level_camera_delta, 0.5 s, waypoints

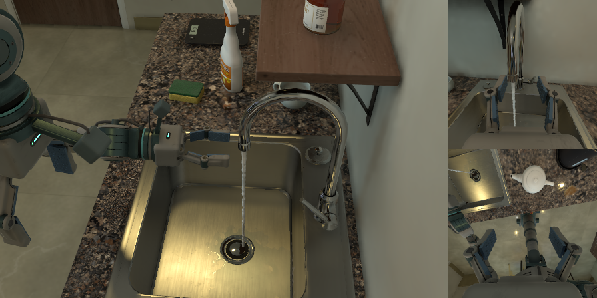R -218 421 336, 0 100 0, -24 0 -97, 96. L -16 654 658, 100 7 -2, -2 0 -100, 58. Camera 1790, -2 71 71, 100 2 0

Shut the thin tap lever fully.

R501500499500500500500 L559571449501492495481
